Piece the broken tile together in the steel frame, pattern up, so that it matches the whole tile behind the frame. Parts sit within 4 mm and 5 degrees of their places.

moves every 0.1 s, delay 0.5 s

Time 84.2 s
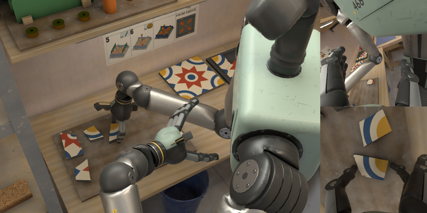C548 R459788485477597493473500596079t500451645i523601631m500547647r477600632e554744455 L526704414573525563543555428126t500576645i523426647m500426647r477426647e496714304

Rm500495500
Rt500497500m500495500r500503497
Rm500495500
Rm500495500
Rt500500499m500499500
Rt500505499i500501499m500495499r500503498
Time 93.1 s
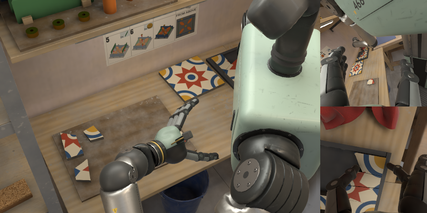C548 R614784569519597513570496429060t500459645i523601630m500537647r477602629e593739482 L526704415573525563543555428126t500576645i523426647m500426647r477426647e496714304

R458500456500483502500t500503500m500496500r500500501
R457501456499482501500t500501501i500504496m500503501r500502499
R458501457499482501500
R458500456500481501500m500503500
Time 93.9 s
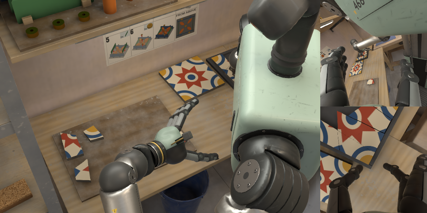C548 R580779537510597520590499457050t500465645i523600632m500532647r477603629e608735452 L526704415574525563543555428126t500576645i523426647m500426647r477426647e496713304

R458500459499481501500e534476552
R459500459499481501500t500500499e524478568
R460500460499482500500e505485576
R460500461499483500500e485494575
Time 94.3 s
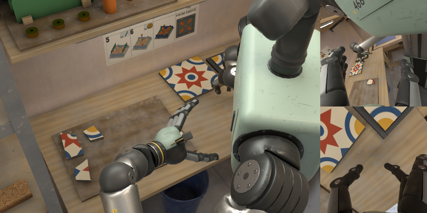C548 R561778519504597524599499485051t500465645i523599632m500534647r477603629e620726448 L526704414574525563543555428126t500576645i523426647m500426647r477426647e496714304

R460501461499483501500
R459502461500483501500
R463503464500484500500
R469504472500487500500
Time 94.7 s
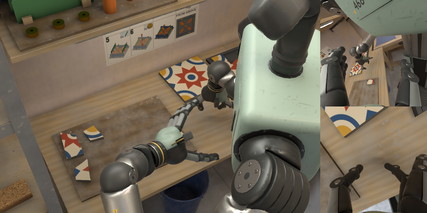C548 R542779501498597524599499513051t500465645i523599632m500534647r477603629e630715479 L527704415573525563543555428126t500576645i523426647m500426647r477426647e496714304

R479504480499490501500
R488502489499493501500
R495501495
R499500499500499500500
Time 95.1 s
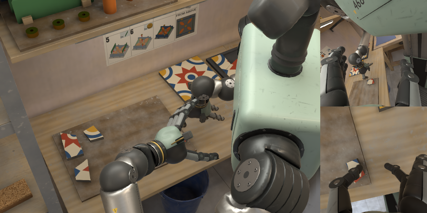C548 R524780484492597523593499538051t500465645i523599632m500534647r477603629e612719504 L526704415573525563543555428126t500576645i523426647m500426647r477426647e496713304

hold
hold
hold
hold
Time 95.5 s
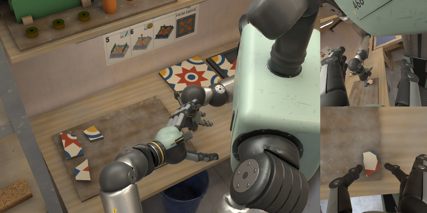C548 R517781477489597521588500547051t500465645i523599632m500534647r477603629e606724503 L526704415573525563543555428126t500576645i523426647m500426647r477426647e496713304

hold
hold
R501500500
R501500501
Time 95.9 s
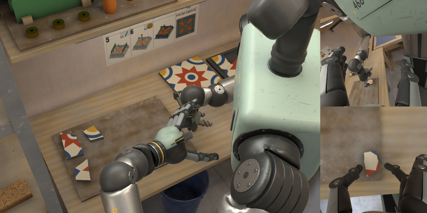C548 R517781478489597521588500548051t500465645i523599632m500534647r477603629e606724503 L526704415573525563543555428126t500576645i523426647m500426647r477426647e496713304

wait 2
R499507499
R498515500
R498515500
R500511500
R501507500
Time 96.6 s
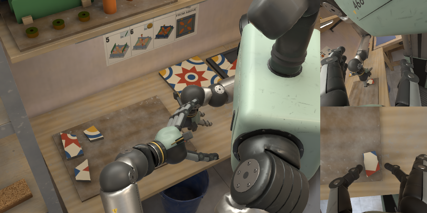C548 R517781478489597521588500548051t500465645i523599632m500534647r477603629e606724503 L526704415573525563543555428126t500576645i523426647m500426647r477426647e496713304

R501504499
hold
R501500500
hold
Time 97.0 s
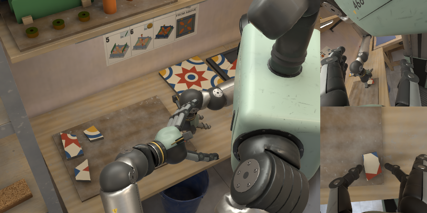C548 R516787478489597521588499548051t500465645i523599632m500534647r477603629e606725501 L526704415573525563543555428126t500576645i523426647m500426647r477426647e496713304

hold
Rt500501500i500504497m500498500
Rt500504500m500495500
hold
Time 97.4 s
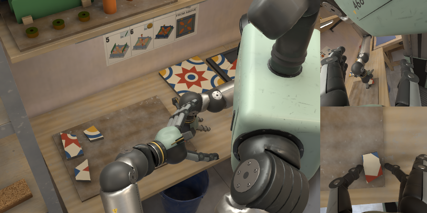C548 R516788478489597521588500548051t500465645i523599632m500534647r477603629e606725501 L526704415573525563543555428126t500576645i523426647m500426647r477426647e496713304

Rt500505500m500495500
Rt500501500m500495500
Rt500499500m500495500
Rm500495500
Rm500498500
Rt500504500i500499501m500495499r500499500
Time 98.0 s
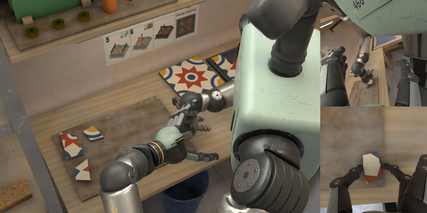C548 R516788478489597521588500548045t500467645i523602629m500530647r477603629e606725501 L526704415573525563543555428126t500576645i523426647m500426647r477426647e496713304

Rt500507499i500496504m500491497r500497503
R500498500t500510498i500494505m500487496r500494505
R501494500i500493506r500494505
R501489499t500509498i500492506m500487496r500492506
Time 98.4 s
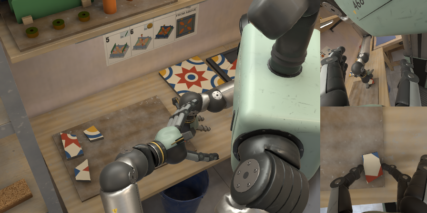C548 R516788478489597521588500548040t500467645i523603629m500525647r477603629e606725501 L526704415573525563543555428126t500576645i523426647m500426647r477426647e496713304

R501485499i500494504r500494504
R501482500r500497502
R504483506i500495503
R508485513i500494504r500502499
R515488527499501501500
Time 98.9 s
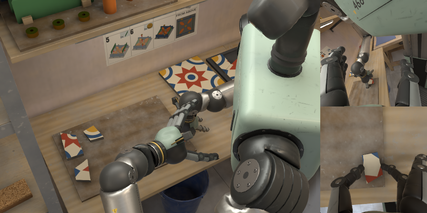C548 R516787478489597521588500548037t500469645i523595636m500524646r477594636e606725502 L526704415573525563543555428126t500576645i523426647m500426647r477426647e496713304

R522491541
R526495546500502501500e533505428
R525497547e512513417
R523498549502502500500t500509498i500501499e487519417
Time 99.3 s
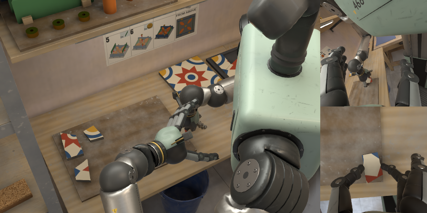C548 R517780480489597521588500548037t500469645i523589640m500524646r477587642e609723501 L526704415573525563543555428126t500576645i523426647m500426647r477426647e496713304

R524499552502502500500e465523428
R527500555502502500500
R529499557502502500500i500498501
R531499558502502500500
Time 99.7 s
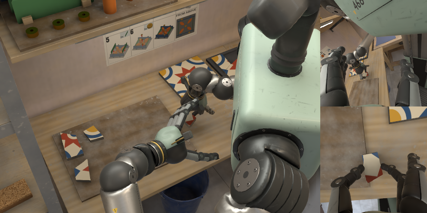C548 R526777495488597520589501546037t500469645i523585643m500524646r477589640e621724479 L527704415573525563543555428126t500576645i523426647m500426647r477426647e496714304

R532500558501503500500
R531499558501503499500i500497501
R531498558502502499500
R531498558502502499500
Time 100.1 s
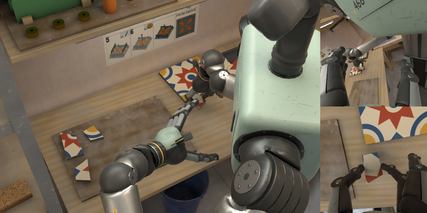C548 R539777520489597521590501543037t500469645i523585642m500524646r477589640e599737445 L526704414573525563543555428126t500576645i523426647m500426647r477426647e496713304

R530498557501502499500i500497501
R531499557501502499500
R532502557
R530507552501502499500
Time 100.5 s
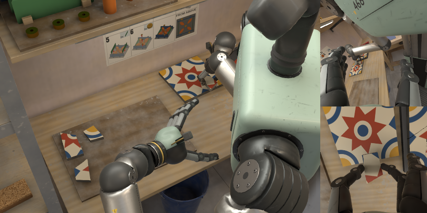C548 R553777544490597521591500540037t500469645i523581644m500524646r477589640e581744456 L526704415573525563543555428126t500576645i523426647m500426647r477426647e496714304

R525511543
R518511532
R511507519
R506502509
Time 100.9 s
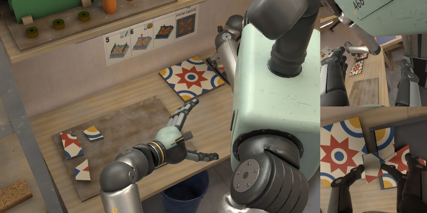C548 R567778569491597522592500538037t500469645i523579645m500524646r477589640e571744477 L526704415573525563543555428126t500576645i523426647m500426647r477426647e496714304

hold
R501499500
hold
R500499499
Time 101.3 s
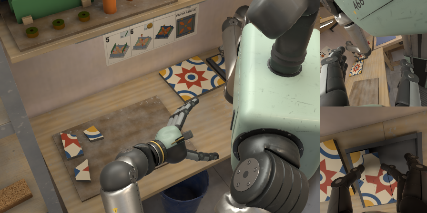C548 R576783585491597522593500537037t500469645i523578645m500524646r477589640e565741489 L526704415573525563543555428126t500576645i523426647m500426647r477426647e496714304

hold
hold
hold
hold
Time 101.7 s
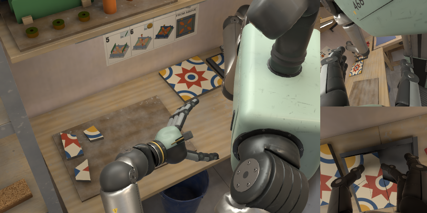C548 R577784587492597522593500537037t500469645i523578645m500524646r477589640e564740492 L526704415573525563543555428126t500576645i523426647m500426647r477426647e496714303

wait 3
R501500500500499500500
R502501501500498500500
R502502501
R501504500
R501504499
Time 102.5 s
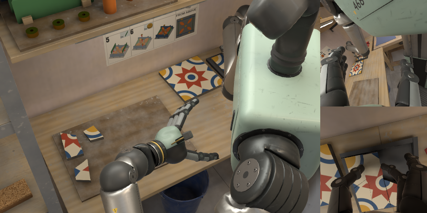C548 R577784587492597522593499537037t500469645i523578645m500524646r477589640e564740492 L526704415573525563543555428126t500576645i523426647m500426647r477426647e496714304

R501503499
R500501498
R498500497
R500500498498500504500
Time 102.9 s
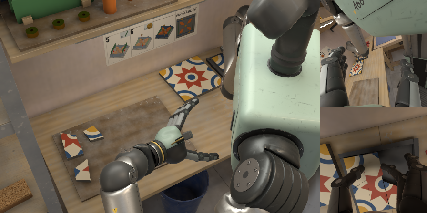C548 R577786588491597522592500539037t500469645i523578645m500524646r477589640e563739492 L526704415573525563543555428126t500576645i523426647m500426647r477426647e496714304

R502500499496500507500
R502500500496500506500
R502500500497500504500m500488497
hold
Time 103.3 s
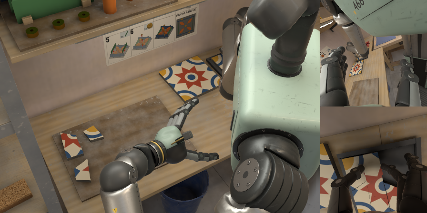C548 R576787588491597522592499539037t500469645i523578645m500524646r477589640e562740492 L526704415573525563543555428126t500576645i523426647m500426647r477426647e496714304

R501498499
hold
hold
Rt500507499m500491498
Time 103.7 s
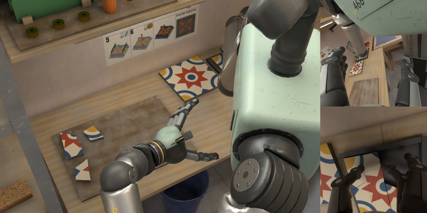C548 R577788588483597517592509538037t500469645i523578645m500524646r477589640e561738496 L526704415573525563543555428126t500576645i523426647m500426647r477426647e496714304

R501498499t500502499m500497499
Rt500499500m500501500
R501497499
R501497499t500499500
